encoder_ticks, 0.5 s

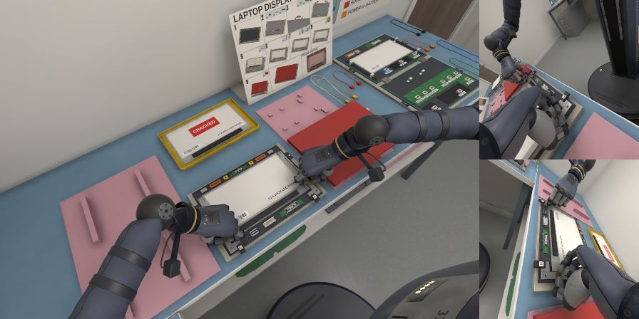R joints 41 63 -62 124 67 -48 -6, 415 -156 1, 3 4 -100, 48 87 5, 0, tips 16 35 106, 19 56 108, 6 43 66, -10 40 59, -21 40 53. L joints 61 47 -76 102 107 -69 -71, 420 122 0, -2 -5 -100, 42 90 -6, 0, tips 22 -35 106, 20 -56 108, 6 -44 65, -10 -41 58, -21 -40 53. Torso joints 643. Base. Camera 216 185 634, 50 -30 -82, -57 -82 -5
2518,2764,1342,3463,2813,1502,1981,0,16,35,106,19,56,108,6,43,66,-10,40,59,-21,40,53,2738,2588,1184,3206,3266,1259,1241,0,22,-35,106,20,-56,108,6,-44,65,-10,-41,58,-21,-40,53,643,0,0,2048

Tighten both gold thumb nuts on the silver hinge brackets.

2285,2634,1521,3596,2304,1203,2575,0,20,47,100,21,46,101,6,44,63,-11,42,57,-21,41,51,2800,2426,1141,3047,3297,957,875,0,18,-47,100,21,-45,101,6,-45,62,-11,-42,56,-22,-42,51,643,0,0,2048
